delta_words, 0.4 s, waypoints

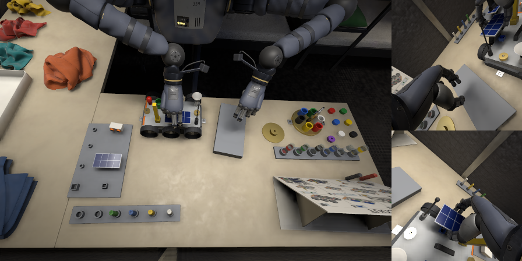R -30 609 373, 0 100 -1, 0 -1 -100, 51, tips 15 12 125, 24 78 126, 7 79 125, -10 43 56, -22 42 51. L 215 610 405, -1 100 0, 42 0 91, 32, tips 15 -23 124, 24 -70 125, 6 -70 125, -10 -40 66, -21 -39 60. Base. Camera 744, 6 89 46, 100 -6 0

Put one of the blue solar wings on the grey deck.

R right 1 down 10 away 19 tipaway 0 close 14t501512499i499493500m500494499r500500500l500500500 L left 1 tipaway 0 close 1t500500500i500500500m500501500r500500500l500500500
